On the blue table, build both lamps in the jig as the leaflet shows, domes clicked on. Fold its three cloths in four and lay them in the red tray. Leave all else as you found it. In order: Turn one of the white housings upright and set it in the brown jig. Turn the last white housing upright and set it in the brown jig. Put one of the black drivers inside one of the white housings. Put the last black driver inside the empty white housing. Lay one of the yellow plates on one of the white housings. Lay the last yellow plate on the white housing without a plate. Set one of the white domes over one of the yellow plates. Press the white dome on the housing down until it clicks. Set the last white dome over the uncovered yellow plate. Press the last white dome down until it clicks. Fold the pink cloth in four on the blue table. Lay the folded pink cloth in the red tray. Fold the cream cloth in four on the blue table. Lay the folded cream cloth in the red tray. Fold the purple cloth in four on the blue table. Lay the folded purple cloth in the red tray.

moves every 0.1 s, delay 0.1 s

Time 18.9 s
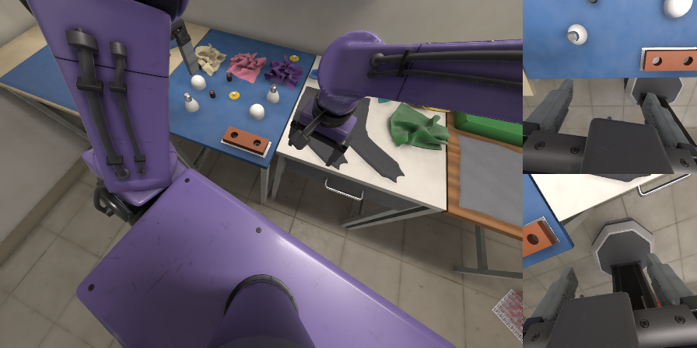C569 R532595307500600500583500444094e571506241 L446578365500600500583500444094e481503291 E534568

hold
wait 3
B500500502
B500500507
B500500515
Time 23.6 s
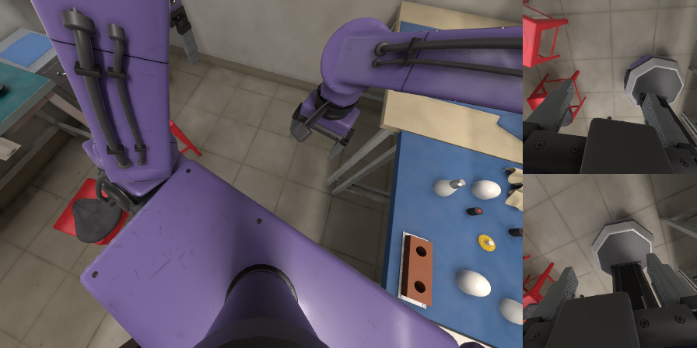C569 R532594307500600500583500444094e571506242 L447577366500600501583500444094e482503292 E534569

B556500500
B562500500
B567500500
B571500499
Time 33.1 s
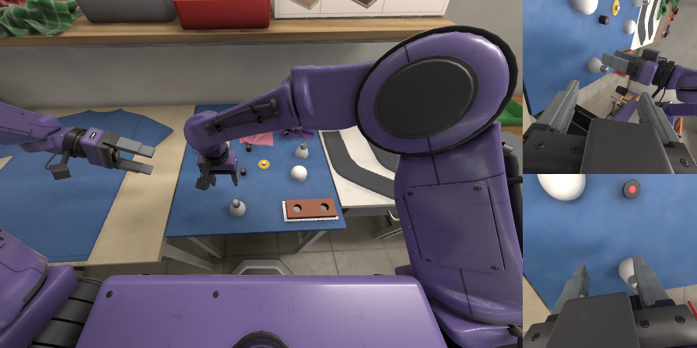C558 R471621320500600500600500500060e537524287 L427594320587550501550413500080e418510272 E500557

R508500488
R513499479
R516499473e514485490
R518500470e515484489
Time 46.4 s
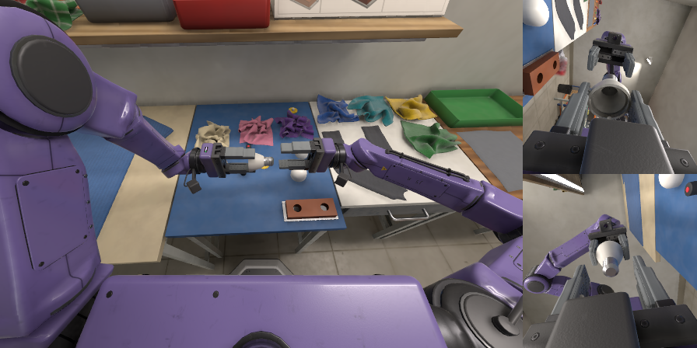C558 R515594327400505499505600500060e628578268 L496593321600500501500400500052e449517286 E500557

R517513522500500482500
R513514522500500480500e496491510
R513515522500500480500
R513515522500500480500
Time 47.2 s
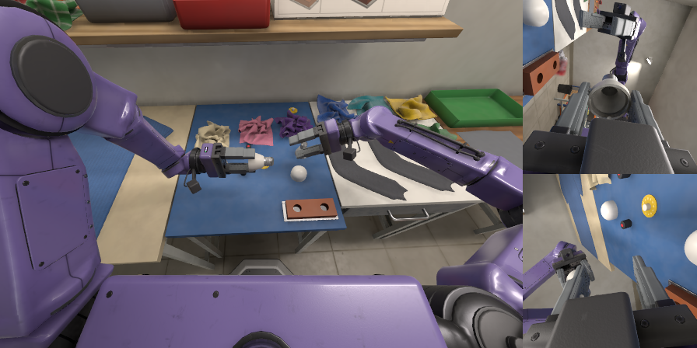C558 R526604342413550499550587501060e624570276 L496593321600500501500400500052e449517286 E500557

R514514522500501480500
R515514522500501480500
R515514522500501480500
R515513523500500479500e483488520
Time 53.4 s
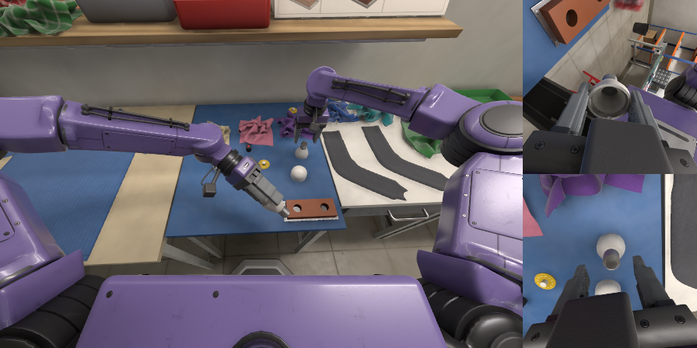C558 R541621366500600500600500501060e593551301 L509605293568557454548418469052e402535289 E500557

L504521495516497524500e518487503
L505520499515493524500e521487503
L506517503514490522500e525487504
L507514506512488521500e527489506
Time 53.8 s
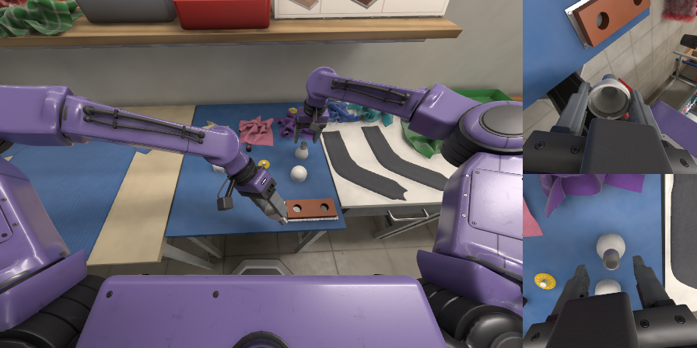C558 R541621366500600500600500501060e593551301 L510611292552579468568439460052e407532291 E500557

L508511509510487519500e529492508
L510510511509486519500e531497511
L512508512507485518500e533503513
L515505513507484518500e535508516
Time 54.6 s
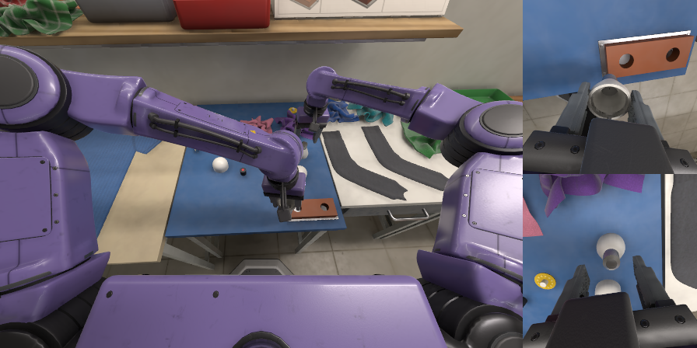C558 R541621366500600500600500501060e592551301 L521616300514599497598486484052e434535301 E500557

L521494509502487511500e534516509
L519494507501490508500e529513506
L516494505500492506500e524510503
L512495503500494504500e517507502
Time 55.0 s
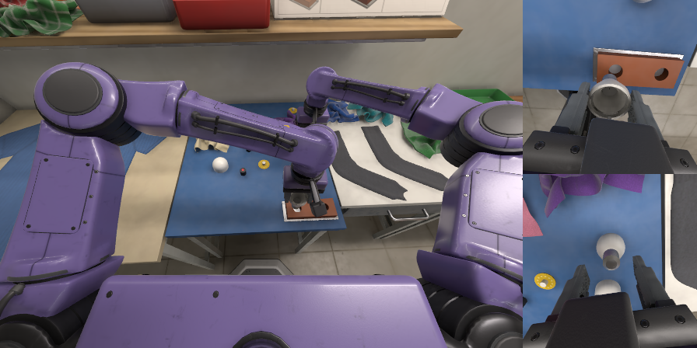C558 R541621366500600500600500501060e592551301 L527614303503600500600497496052e443539303 E500557

L508497502e511505501
Le505502500
L501500500500500501500
hold
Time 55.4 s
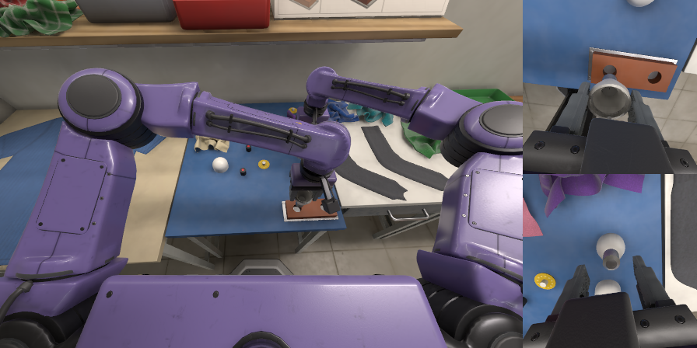C558 R541621366500600500600500501060e592551301 L530613304500600500600500500052e447541303 E500557

hold
hold
L499507500
L499515500500500499500
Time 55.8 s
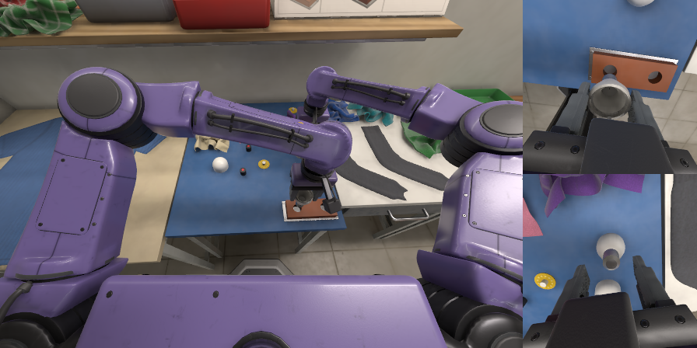C558 R541621366500600500600500501060e592551301 L530613304500600500600500500052e448540303 E500557

L500521500e501512505
L500521500e501514506
L500515500
hold
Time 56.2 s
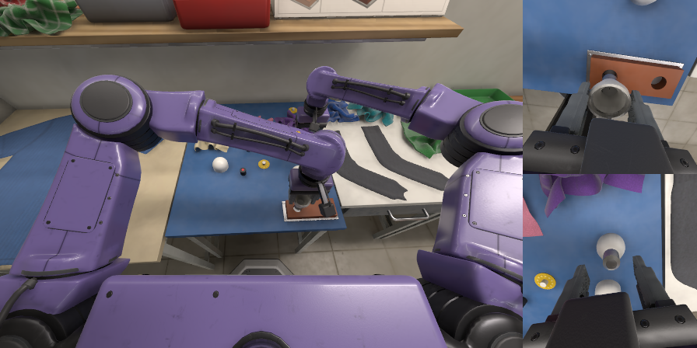C558 R541621366500600500600500501060e592551301 L530621304500600500600500500052e448545305 E500557

hold
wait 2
L500501500
L500503500
L500506500
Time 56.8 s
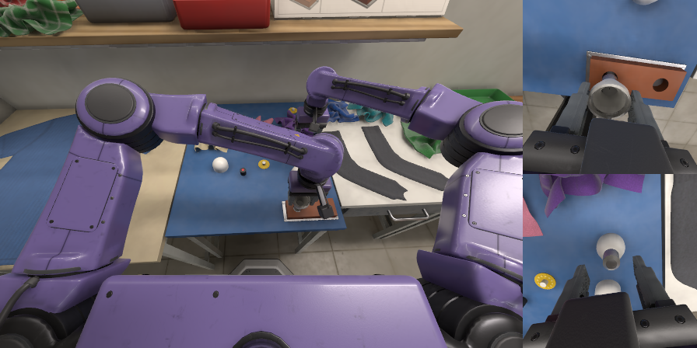C558 R541621366500600500600500501060e593551301 L530621304500600500600500500052e448545305 E500557

L500508500
L500509500
L500510500501499500500
L500510500
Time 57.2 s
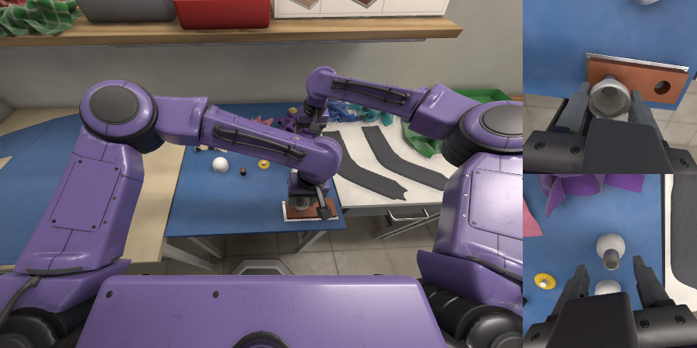C558 R541621366500600500600500501060e593551301 L530624304500600500600500500052e449546305 E500557

L500509500
L500507500
L500506500
hold
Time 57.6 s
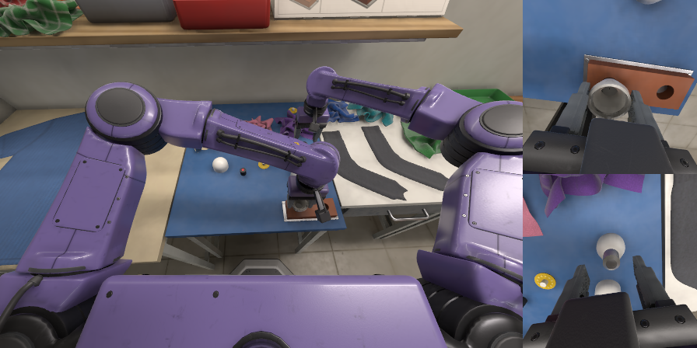C558 R541621366500600500600500501060e592551301 L530627304500600501600500501052e450547306 E500557

hold
hold
L500502500499500501523
hold
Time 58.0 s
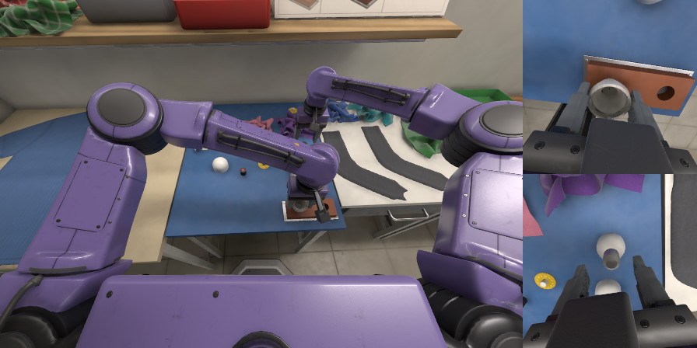C558 R541621366500600500600500501060e593551301 L530627304500600501600500501052e450547306 E500557

L500502500500500500500
hold
hold
hold
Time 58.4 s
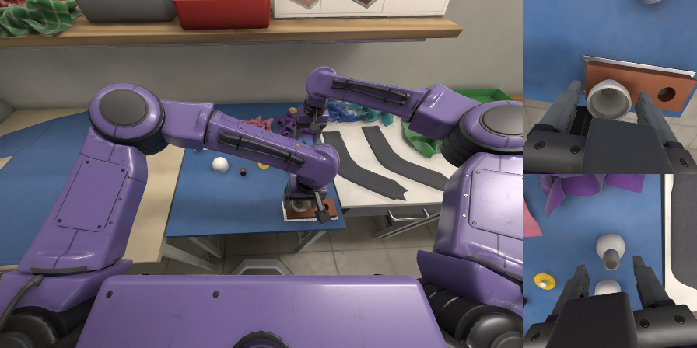C558 R541621366500600500600500501060e592551301 L530628304500600500600500501075e450547306 E500557

hold
R500503500 L500495500e498502501
R500506500 L500491500e498499500
R501511500 L500484500500501500500
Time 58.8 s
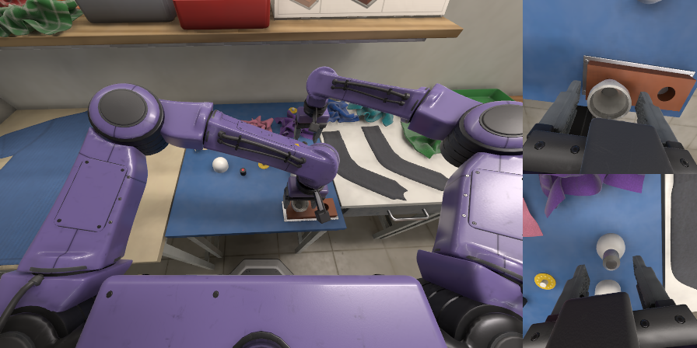C558 R541621366500600500600500501060e592551301 L530627304500600501600500501075e450547306 E500557

R501514500 L500480500
R501516500501501500500 L500477500
R501515500 L500477499499500500500
R501513501 L500480499e498492497
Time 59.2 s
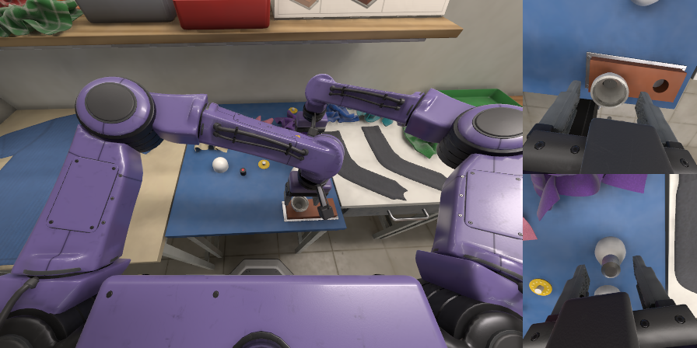C558 R541627366500600500600500500060e593553302 L530619304500600501600500500075e448543304 E500557

R501510501 L500485499e498496499
L500492500
hold
hold
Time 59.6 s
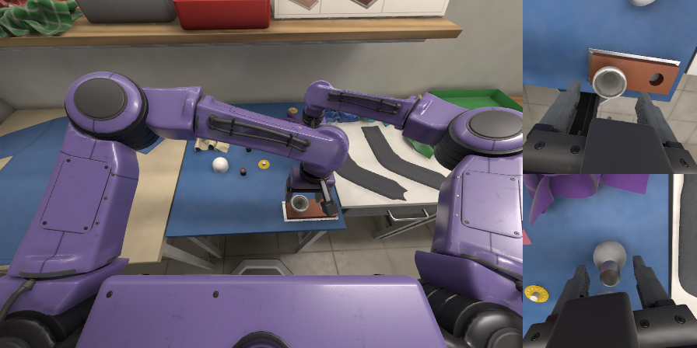C558 R542630366500600501600500500060e593555302 L530616304500600500600500500075e448542304 E500557

hold
R500500500500500500496
hold
R500500500500500500496
hold
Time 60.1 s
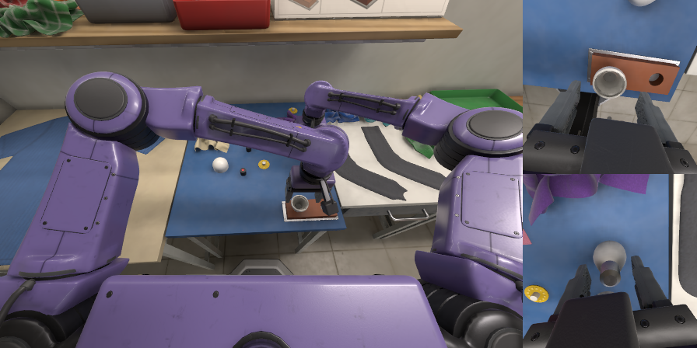C558 R542630366500600501600500500052e593555302 L530616304500600500600500500075e448542304 E500557

R500500500500500500496
hold
R500500500500500500496
hold
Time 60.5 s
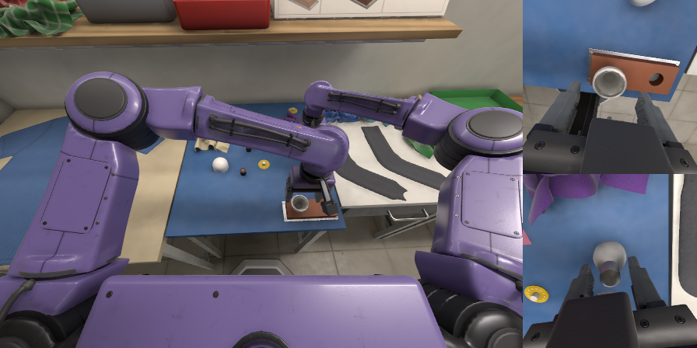C558 R542630366500600501600500500044e593555302 L530616304500600500600500500075e448542304 E500557

R500499500500500500496
hold
R500500500500500500496
hold
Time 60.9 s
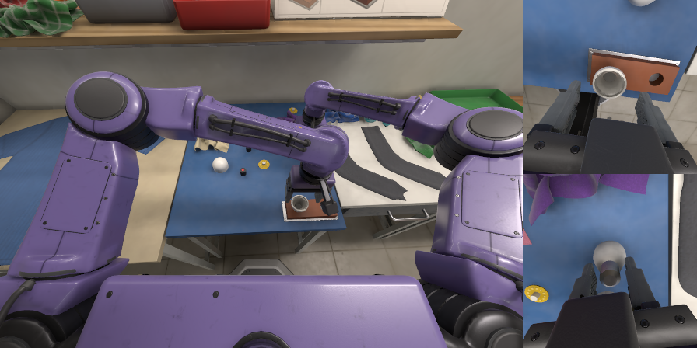C558 R542630366500600501600500500036e593555302 L530616304500600500600500500075e448542304 E500557

R500500499500500500496
hold
R500499500500500500496
hold
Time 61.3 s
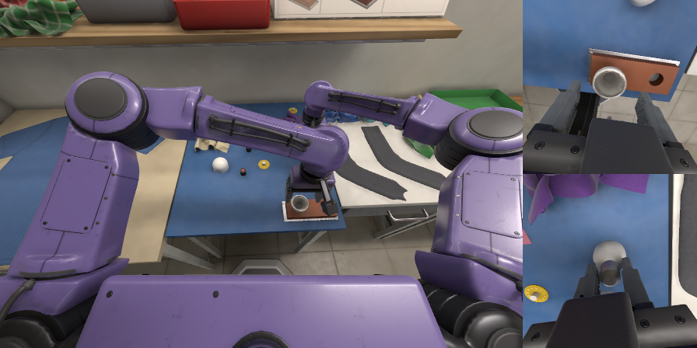C558 R542630366500600501600500500028e593554302 L530616304500600500600500500075e448542304 E500557

R499500500500500500496
Re500504501
R500500500500500500496
R500500500
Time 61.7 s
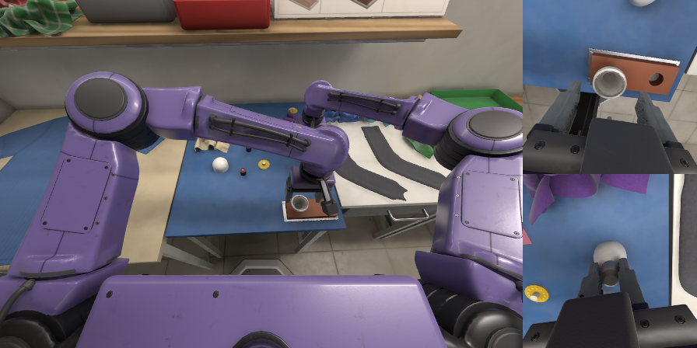C558 R542630366500600501600500500025e593554302 L530616304500600500600500500075e448542304 E500557

R501500500500500500496
hold
R500500500
R500500500500500500505
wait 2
R500494500 L497498501500500498505
R499488499 L493496502500500495500
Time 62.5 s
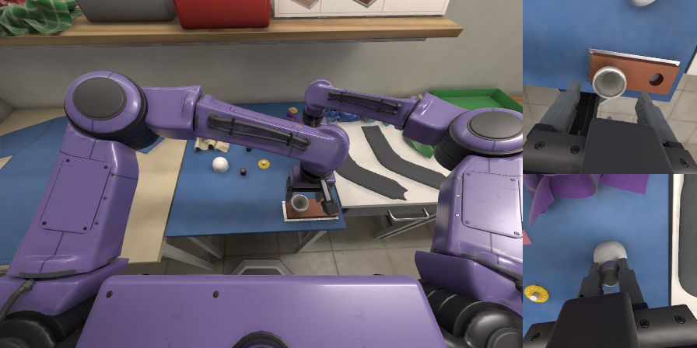C558 R542629366500600501600500500024e593555302 L530615304500600500600500500075e448542304 E500557

R498482499499500503500 L487494503500500491500
R496480497499500506500 L483492503500500488500
R495482496499500510500 L479490505500500485500
R493485494500500514500 L477489506500500482500e440515500
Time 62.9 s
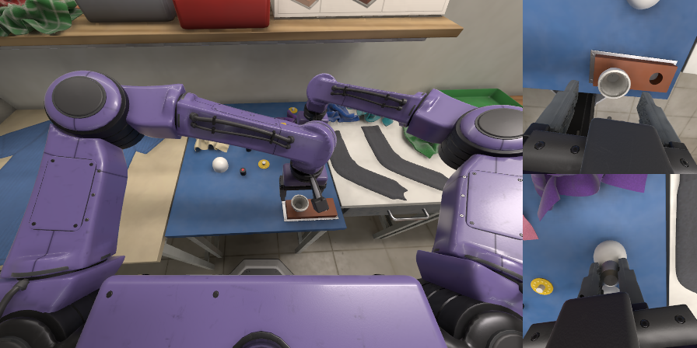C558 R541624366497600500600503500024e594553301 L526614305509600500600491500080e439542305 E500557

R492489492500500517500e523508489 L475488506500500481500e436520496
R491490491500500518500e524511488 L474488506500500481500e437523492
R491490492500500518500e522512488 L476488507500500481500e441524487
R492489492500500518500e520511488 L478489507500500481500e445526484
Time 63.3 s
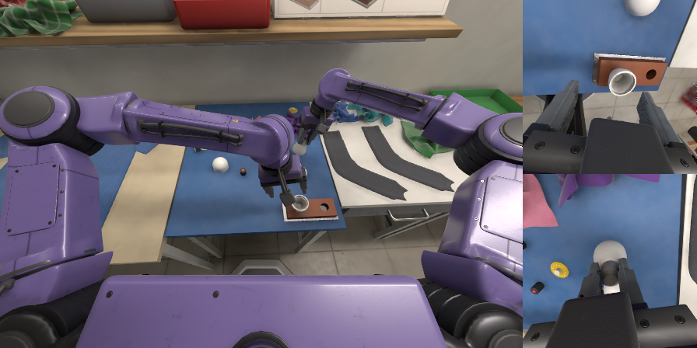C558 R539620363479598500598521500024e601555297 L518610307531595500595469500080e418548303 E500557

R492489492500500518500e519511488 L481491507500500481500e450528481
R492489492500500517500e518512488 L483492507500500481500e455529479
R491489492500500517500 L485493507500500481500e459528477
R491489491500500518500 L486492507499500481500e463530476
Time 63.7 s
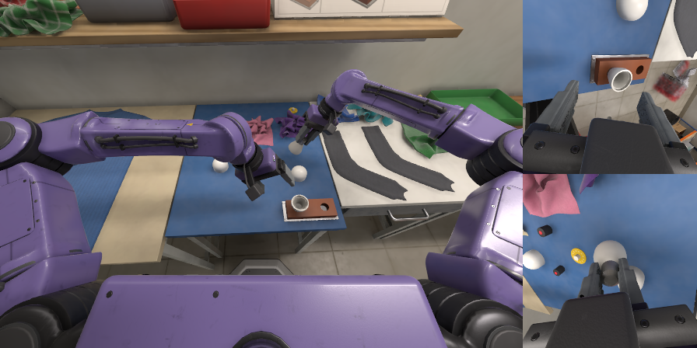C558 R535616360456590500590544500024e609559292 L510606310555584500584445500080e395560295 E500557

R488489487499500518500 L486492508499500481500e466528474
R486488483500500518500 L486492508500500481500
R482488480500500518500 L485492508500500480500
R480488478500500518500 L485492507500500480500
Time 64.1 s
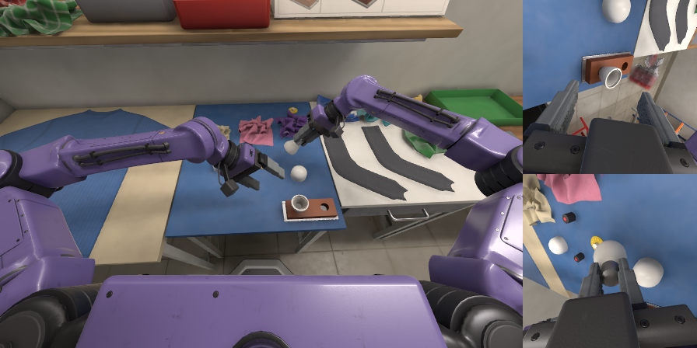C558 R531612355438579500579562500024e615563287 L505603312573569500569427500080e384570285 E500557

R479488476500500518500 L485491507500500480500
R480488476500499518500 L484491507500500481500
R480488476500499518500 L484491507500500481500
R480487476499500518500 L484491507500500481500
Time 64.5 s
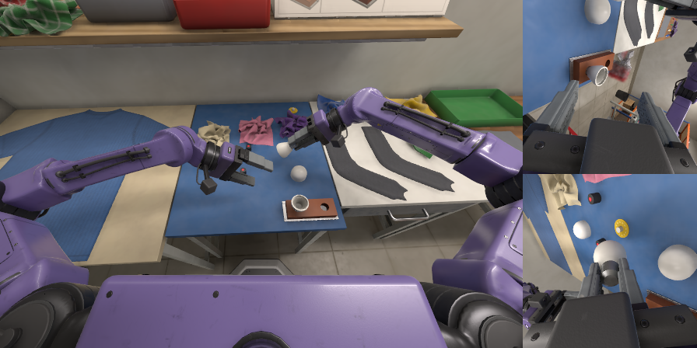C558 R525608348424565500565576500024e619566283 L500600314586552500552414500080e378575277 E500557

R480487476499500518500 L484492508500500481500
R480487476500500518500 L483492508500500481500
R480488476500500518500 L483491508500500480500
R481487476500500518500 L483491507500500480500
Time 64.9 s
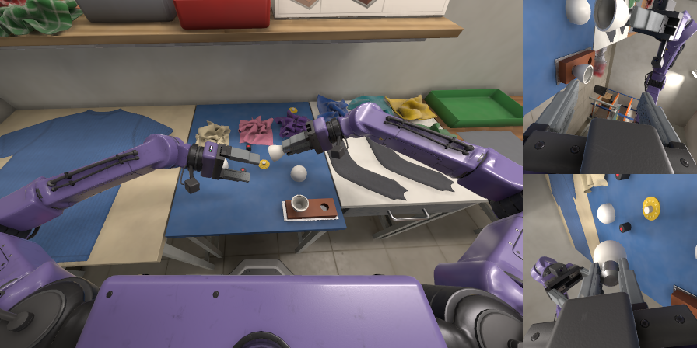C558 R517603339411545500545589500024e623572277 L494597317596528500528404500080e373581267 E500557

R481487475500500518500 L484491507501500482500
R481486476500499518500 L485492506501500484500
R481487476500499518500 L489493505501500488500e500510493
R482487477500500518500 L492495504500500491500e501511495
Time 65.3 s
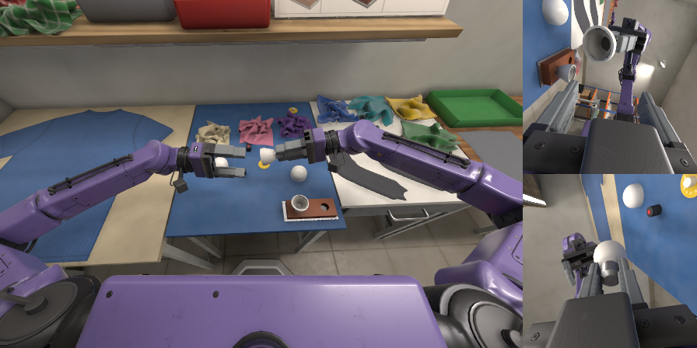C558 R510598330403525499525597500024e625576274 L488594320600507500507400500080e372585262 E500557

R484488478500501516500 L496497502500500494500e501508497
R486489481500500514500 Le500502499
R489491485500500511500
R492494489500500509500
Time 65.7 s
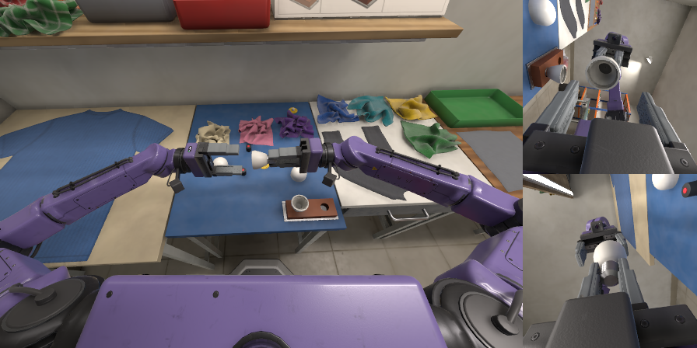C558 R505595324400508500508600500024e626581272 L486593321600500501500400500080e372587261 E500557

hold
R498499497
hold
hold
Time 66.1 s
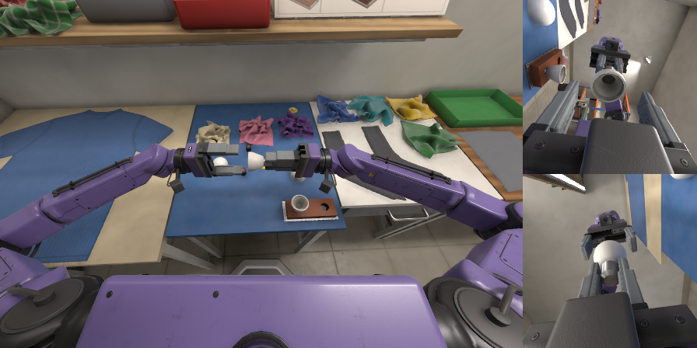C558 R503593321400500500500600500024e625584272 L486593321600500501500400500080e372587261 E500557

hold
L509501499
L519501499499501501500
L526502499
L526501500
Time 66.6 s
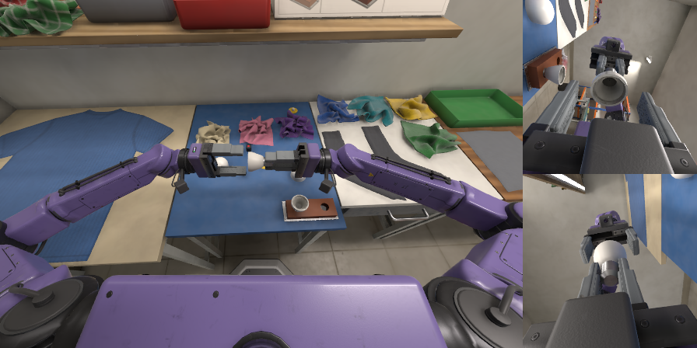C558 R503593321400500500500600500024e625584272 L490593320600500500500400500080e373588263 E500557

L517501500
L508500500
hold
hold
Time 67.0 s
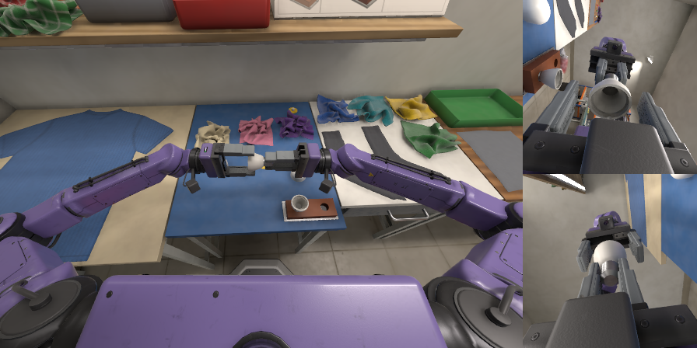C558 R503593321400500500500600500024e625584272 L496593320600501500501400500080e376590268 E500557

L500500500500500500496
hold
L500500500500500500496
hold
L500500500500500500496
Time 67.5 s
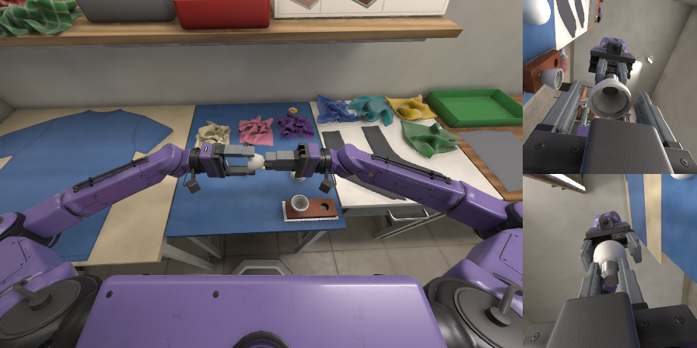C558 R503593321400500500500600500024e625584272 L496593320600501500501400500073e376590268 E500557

hold
L500500500500500500496
hold
L500500500500500500496
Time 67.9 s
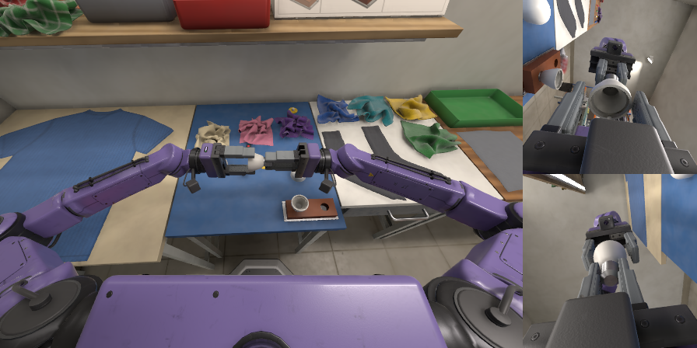C558 R503593321400500500500600500024e625584272 L496593320600501500501400500065e376590268 E500557

hold
L500500499500500500496
hold
L500500500500500500496
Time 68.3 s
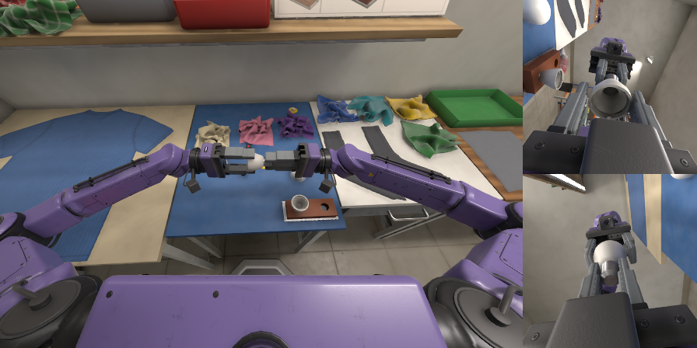C558 R503593321400500500500600500024e625584272 L496594320600501500501400500057e376590268 E500557

hold
L500500500500500500496
R500499499
hold
hold
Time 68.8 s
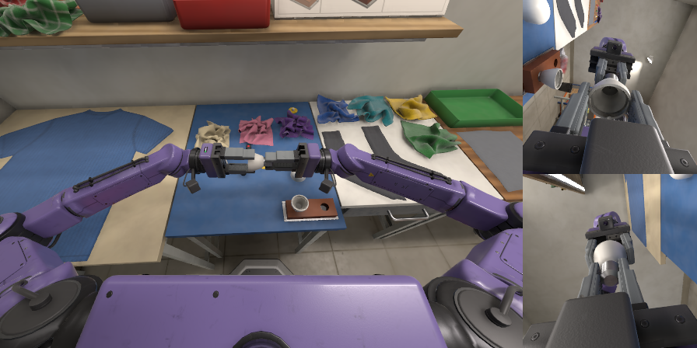C558 R503593321400501500501600500024e625583272 L496593320600501500501400500052e376590268 E500557

hold
R500499500500499501536
hold
hold
hold
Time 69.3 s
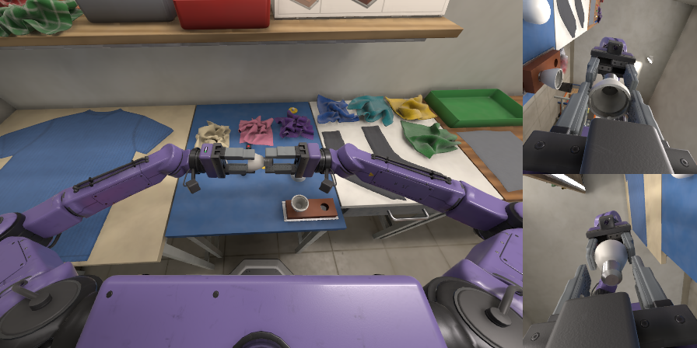C558 R503593321400500499500600500060e625584272 L496593320600501500501400501052e376590268 E500557

hold
hold
R506500499
R514500499
R526500499
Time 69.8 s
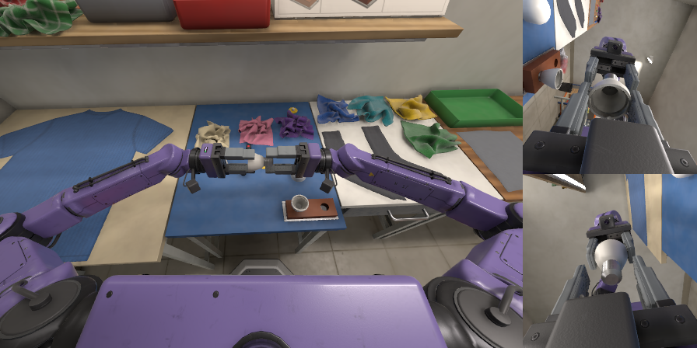C558 R504593320400500499500600500060e626584272 L496593320600501500501400500052e376590268 E500557

R532500500
R525500500 Le501507498
R513500500
R505500500500500500500 Le503512497
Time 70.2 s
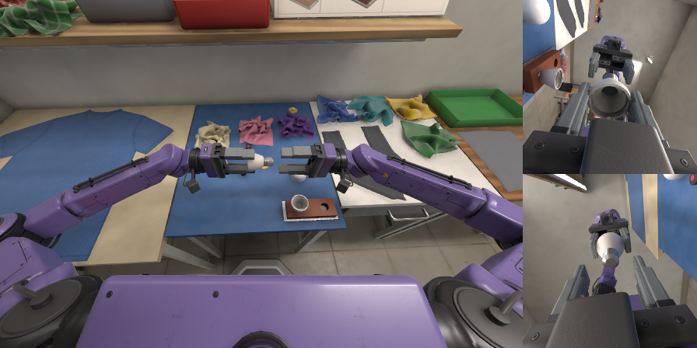C558 R513593321400500499500600500060e629581265 L496593320600501500501400500052e376591268 E500557

R517501500500500499500e505498487 L502501501500500502500
R535502500500500498500 L505502500500500504500
R550505501500500495500 L511502500501499508500
R554506502501500493500 L515503499501499512500
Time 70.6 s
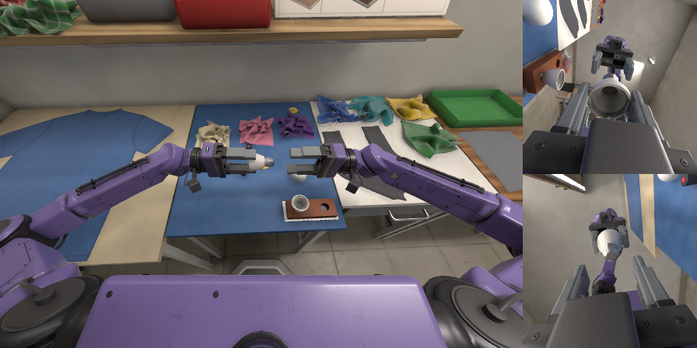C558 R521593320400502500502600500060e631580261 L497594320600503500503400500052e377593268 E500557

R554508503500500491500 L518505500500500516500
R554510503500500489500 L519506500500500518500
R555511503500500488500 L521507500500500519500
R555511503500500488500 L522506499500499519500
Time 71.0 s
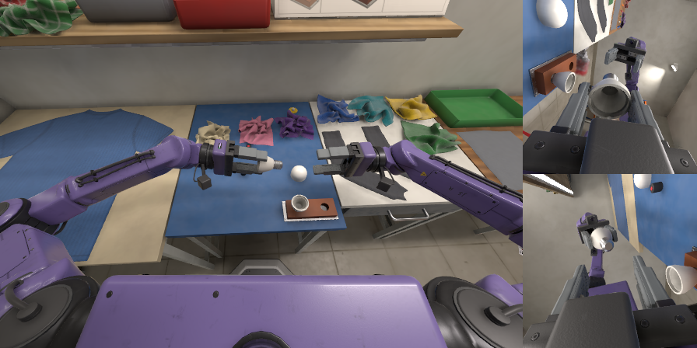C558 R540596322401513500513599500060e634575250 L503596320598522500522402500052e378587274 E500557

R555512501500500488500 L523507496500500520500
R554514498500499488500 L522507494500500520500
R553516493500499488500 L522508493500500520500
R551519489500499488500 L522508493500499519500
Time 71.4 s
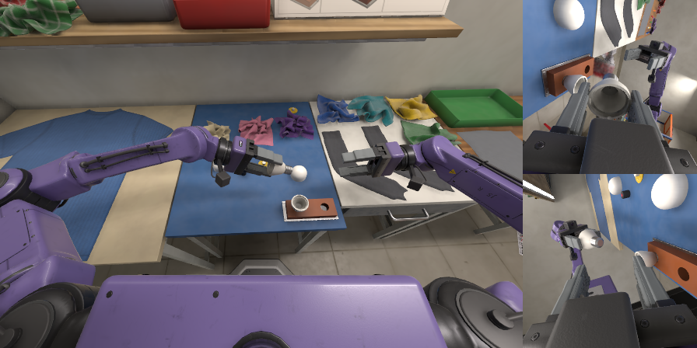C558 R559601322404527500527596500060e635571243 L511598319590544500544410500052e384575285 E500557

R550521485500500487500 L522508493500499519500
R550521484500500487500e499489481 L521507492500500519500e534465524
R547520485500500488500 L521507492500500520500e538466523
R542518486499500490500 L521507492500500520500e540466520
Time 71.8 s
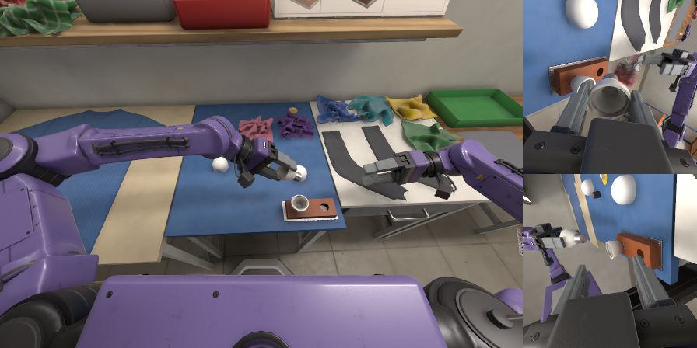C558 R579609316409542500542591500060e635567234 L520601316575566500566425500052e397560296 E500557

R532514490499500492500 L521507493501499520500e544468518
R524510492500500494500 L521507493500500519500e546468514
R514506495500499496500 L521506492500500519500e549470511
L520506492500500519500e551471508
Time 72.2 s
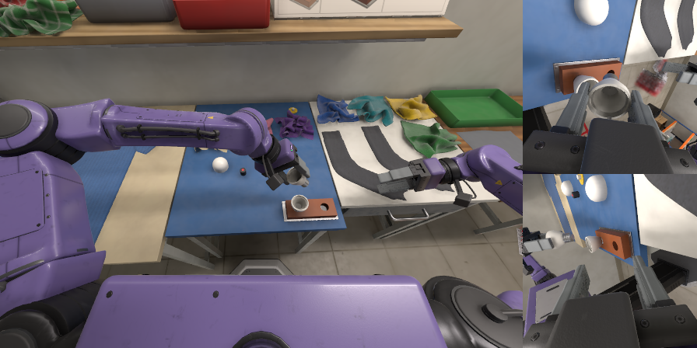C558 R588613313413549500549587500060e634566232 L527604314559581500581441500052e409551301 E500557

L521506491500500519500e553475505
L521507492500500519500e555478502
L524509491500500519500e559482499
L527510491500500519500e563486496
